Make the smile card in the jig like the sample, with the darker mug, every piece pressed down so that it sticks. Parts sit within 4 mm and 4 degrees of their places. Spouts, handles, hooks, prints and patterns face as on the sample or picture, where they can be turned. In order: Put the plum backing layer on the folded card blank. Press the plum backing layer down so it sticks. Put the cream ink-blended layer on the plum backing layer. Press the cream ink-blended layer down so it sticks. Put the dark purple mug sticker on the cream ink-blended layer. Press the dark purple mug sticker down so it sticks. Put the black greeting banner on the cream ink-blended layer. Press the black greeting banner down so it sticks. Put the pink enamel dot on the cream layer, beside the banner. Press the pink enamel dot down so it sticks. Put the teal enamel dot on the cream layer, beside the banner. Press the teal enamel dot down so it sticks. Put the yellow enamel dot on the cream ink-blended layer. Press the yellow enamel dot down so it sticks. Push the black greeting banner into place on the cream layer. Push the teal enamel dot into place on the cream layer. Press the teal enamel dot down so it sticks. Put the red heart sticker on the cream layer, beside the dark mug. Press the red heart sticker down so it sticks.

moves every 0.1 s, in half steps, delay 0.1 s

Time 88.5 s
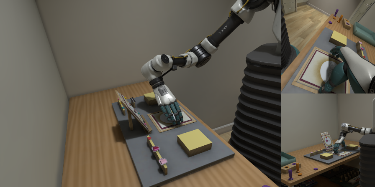C527 R529611409522597505527498404096t507489622i521617617m504618623r486615618l472611597e576565471

hold
hold
R502500499498500504500t508498501i500494504m500483502r501491504l500489507
R502502499497498508500t508505503i500489507m500478502r501485504l500485509
R497500497496496514500t506507502i500488506r501486503
R492498497495494515500t502510501i500486504m500494500r501493501
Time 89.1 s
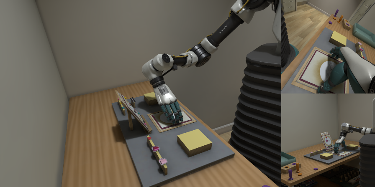C527 R528611409519598504528498404096t513488623i521613621m504603625r487607621l473600604e576565473

R492498497495496515500i500488502m500498500r500495500
R497498500495496512500t500501500i500492501r500496500
R503500500t500498500
R503502500t500501500
R503506500r500499500
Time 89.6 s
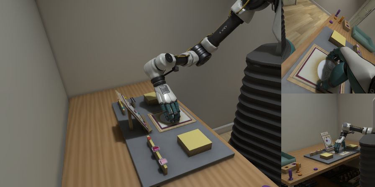C527 R527611409509600500531497405084t515497624i521596625m504596625r487597622l473594607e577565475

R502508499
R503510497
R502510499
R503510500m499500501
hold
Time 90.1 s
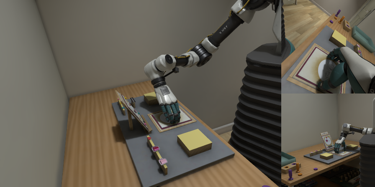C527 R527612408509600499531497405083t515498624i521595625m505595624r487596622l473594607e578565474

hold
R501502502503506497500t499499500i500502500m499503501r500502500l499504498
R501492502503514495500t499499501m499504502
R502480499503522495500
R500466494502528493500t500499501m499502501
